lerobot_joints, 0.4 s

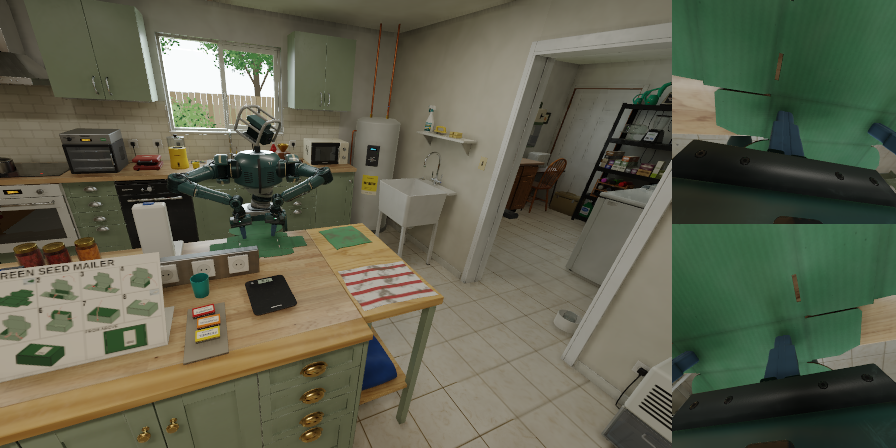R joints 90 40 -110 120 -99 66 80, 362 -111 15, 0 12 -99, 2 -99 -12, 0. L joints 97 26 -118 116 -95 57 90, 357 48 16, 1 -15 -99, 1 -99 15, 0. Torso joints 456. Base. Camera 1848 -83 770, -86 30 -42, 30 95 6
{"right_j1.pos": 90.1, "right_j2.pos": 40.2, "right_j3.pos": -110.3, "right_j4.pos": 119.8, "right_j5.pos": -99.2, "right_j6.pos": 65.6, "right_j7.pos": 79.7, "right_grip.pos": 0, "left_j1.pos": 97.2, "left_j2.pos": 26.4, "left_j3.pos": -117.6, "left_j4.pos": 116.3, "left_j5.pos": -95.4, "left_j6.pos": 56.6, "left_j7.pos": 90.1, "left_grip.pos": 0, "t1.pos": 456.2, "forward.pos": 0.0, "left.pos": 0.0, "turn_left.pos": 0.0}

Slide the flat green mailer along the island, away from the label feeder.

{"right_j1.pos": 89.5, "right_j2.pos": 40.1, "right_j3.pos": -110.4, "right_j4.pos": 119.5, "right_j5.pos": -99.3, "right_j6.pos": 64.9, "right_j7.pos": 79.5, "right_grip.pos": 1, "left_j1.pos": 99.3, "left_j2.pos": 29.5, "left_j3.pos": -118.3, "left_j4.pos": 118.1, "left_j5.pos": -93.5, "left_j6.pos": 59.4, "left_j7.pos": 88.1, "left_grip.pos": 0, "t1.pos": 455.4, "forward.pos": 0.0, "left.pos": 0.0, "turn_left.pos": 0.0}
